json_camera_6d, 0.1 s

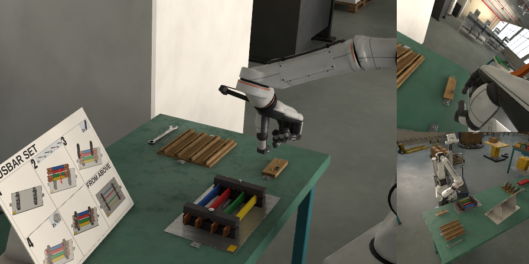R 216 54 1878, 0 90 43, 65 -33 69, 9, tips 24 45 155, 25 88 157, 9 62 105, -14 57 94, -30 55 85. Base. Camera 1772, 4 -91 -41
{"arm": {"position": [0.216, 0.054, 1.878], "rotation": [-0.761, -0.280, 0.585, 0.648, -0.325, 0.688], "gripper": 0.009, "thumb": [0.024, 0.045, 0.155], "index": [0.025, 0.088, 0.157], "middle": [0.009, 0.062, 0.105], "ring": [-0.014, 0.057, 0.094], "little": [-0.030, 0.055, 0.085]}, "base": [0.000, 0.000, 0.000]}

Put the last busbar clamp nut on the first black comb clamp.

{"arm": {"position": [0.241, 0.047, 1.916], "rotation": [-0.860, -0.237, 0.453, 0.511, -0.386, 0.768], "gripper": 0.008, "thumb": [0.024, 0.045, 0.155], "index": [0.025, 0.088, 0.157], "middle": [0.009, 0.062, 0.105], "ring": [-0.014, 0.057, 0.093], "little": [-0.030, 0.055, 0.084]}, "base": [0.000, 0.000, 0.000]}
